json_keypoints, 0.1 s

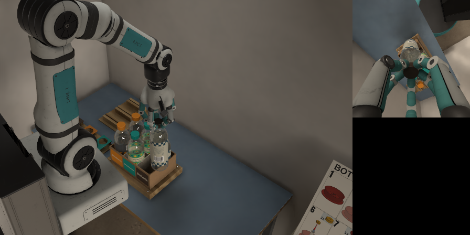R 393 70 349, 1 -1 -100, -18 98 -1, 26, tips 0 -20 146, 19 -6 146, 12 17 147, -12 17 146, -20 -7 146. Base. Camera -215 -757 1294, 47 57 -67, 78 -62 2
{"arm": {"points": [392.3, 70.7, 469.4, 397.2, 47.6, 349.6, 388.8, 92.4, 349.3], "thumb": [0.0, -20.4, 146.2], "index": [19.3, -6.2, 145.8], "middle": [12.1, 16.7, 146.5], "ring": [-12.4, 17.5, 146.0], "little": [-20.4, -6.5, 146.0]}, "base": [0.0, 0.0, 0.000]}

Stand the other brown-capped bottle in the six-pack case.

{"arm": {"points": [387.8, 109.8, 467.7, 390.5, 94.9, 347.7, 384.8, 125.3, 347.8], "thumb": [0.0, -10.1, 140.9], "index": [6.3, -2.0, 138.6], "middle": [2.5, 3.9, 138.0], "ring": [-4.4, 5.7, 138.8], "little": [-6.7, -1.9, 138.8]}}
